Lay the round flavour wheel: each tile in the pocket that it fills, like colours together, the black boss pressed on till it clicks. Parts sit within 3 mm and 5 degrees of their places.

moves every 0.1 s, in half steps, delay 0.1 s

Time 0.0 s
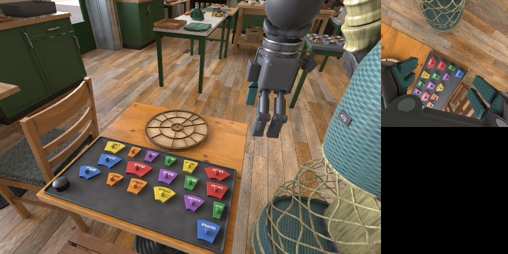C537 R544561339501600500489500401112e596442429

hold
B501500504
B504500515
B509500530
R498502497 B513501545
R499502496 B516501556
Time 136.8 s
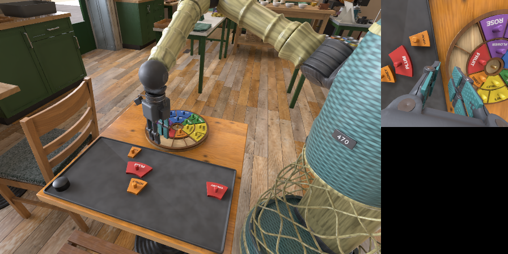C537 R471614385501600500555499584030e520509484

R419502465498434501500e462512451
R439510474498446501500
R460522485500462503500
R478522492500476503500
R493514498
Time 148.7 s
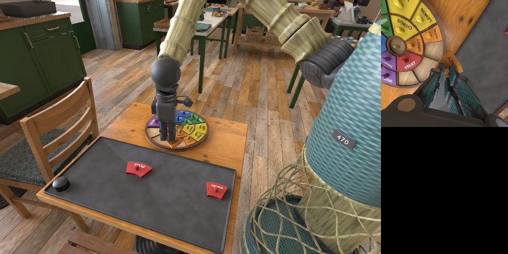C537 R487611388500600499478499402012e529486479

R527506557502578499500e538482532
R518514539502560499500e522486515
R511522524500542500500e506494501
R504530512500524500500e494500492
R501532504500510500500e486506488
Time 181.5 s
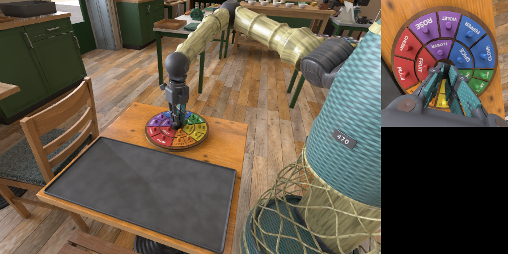C537 R492618420500600500579500561010e551532521

R502504499
R502510499
R500512500
R500514500
R500518500
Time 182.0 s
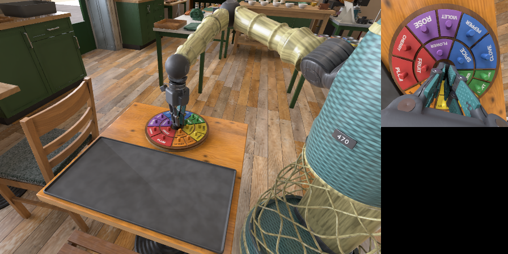C537 R492620420500600500579500561010e550532521

R500522500
R500522500
R500522500
hold
hold
R500510500
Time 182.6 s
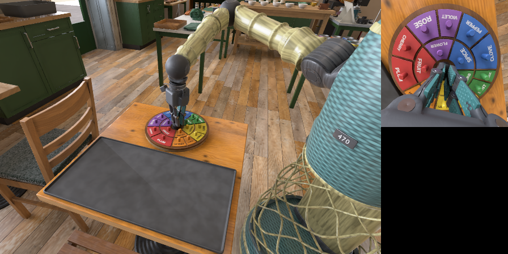C537 R492620420500600500579500561010e550532520

R500498500499500498536
R500496500
hold
hold
hold
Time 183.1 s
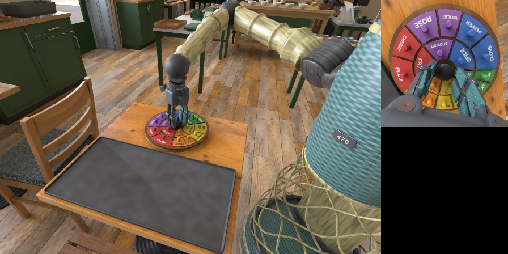C537 R492619420500600500579500561046e550532520

R500508500
R502516499
R502518499
R499512498
R499506498
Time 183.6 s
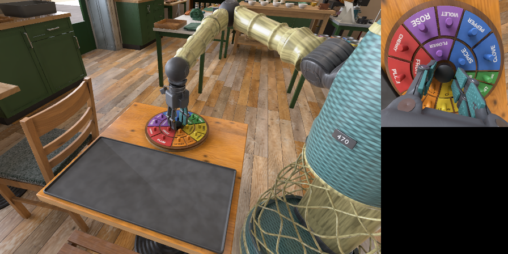C537 R492623420501600500579500561046e549532520

hold
hold
R502498499500500500460
R502498499500500500460
R500500500501500502460
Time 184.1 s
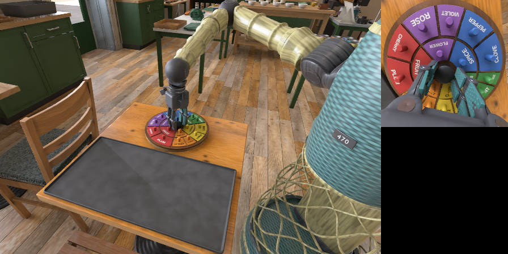C537 R492623420500600500579500561040e549532520

R500500500501500502490
R502500499500500500490
R502496499500500500490
R502494499
hold
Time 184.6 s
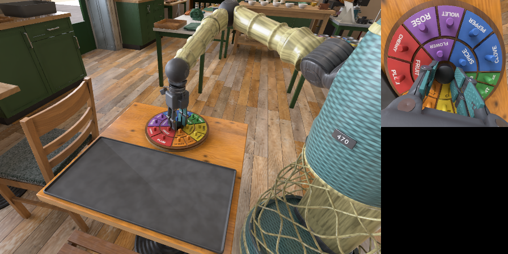C537 R492623420500600500579500561040e549532520

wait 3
R502494499500500500510
R502494499500500500506
hold
hold
R500492500
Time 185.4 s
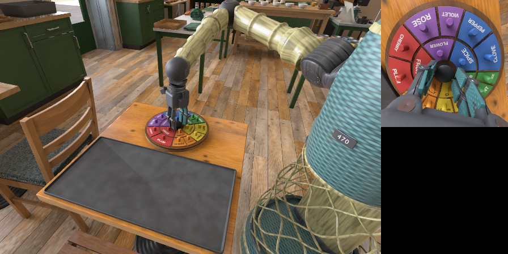C537 R492622420500600500579500561046e549532520

R500478500
R502456499
R502436499
R506420498500500500540
R513408494500500500540
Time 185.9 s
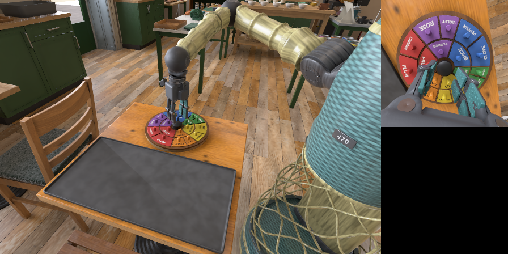C537 R492609420500600500579500561048e553532522

R525402490500500500540e515506509
R533404487502500499534e509510508
R536422487e504508505
R531446488e500508503
R522470493
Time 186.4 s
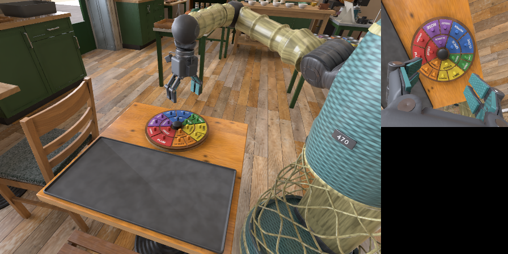C537 R500586417499600500579501561100e555534524

R510488497
hold
hold
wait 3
R500500497
hold
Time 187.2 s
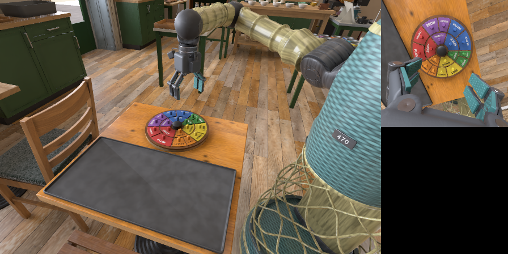C537 R501585417500600500579500561100e555534524

hold
hold
hold
hold
hold
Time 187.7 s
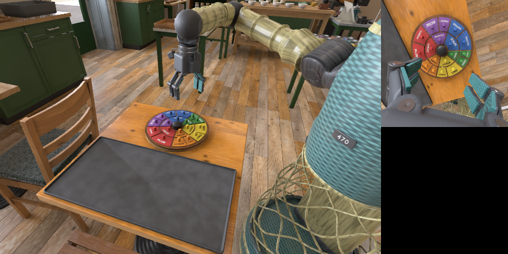C537 R501585416500600500579500561100e555534524

hold
hold
hold
hold
hold
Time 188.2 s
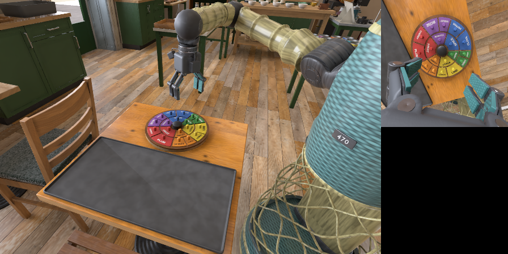C537 R501585416500600500579500561100e555534524

done
